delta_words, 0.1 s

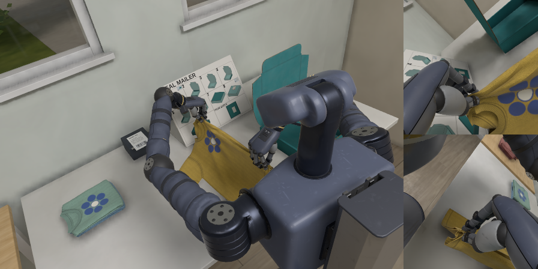R 111 732 688, -1 100 0, -82 0 -57, 0, tips 15 37 125, 22 50 126, 7 50 126, -12 47 122, -28 49 109. L -102 733 993, 15 98 10, -81 18 -56, 0, tips 16 -40 124, 22 -54 127, 2 -49 125, -12 -47 122, -28 -49 109. Base. Camera 902, -9 63 77, 99 14 0

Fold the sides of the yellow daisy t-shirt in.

R right 7 up 10 away 3 tipaway 0t506543474i497475487m498488492r500500500l500501500 L right 8 up 10 away 4 tipaway 1 tipright 1t505458474i496530484m504511493r500500500l500499500 B500500500
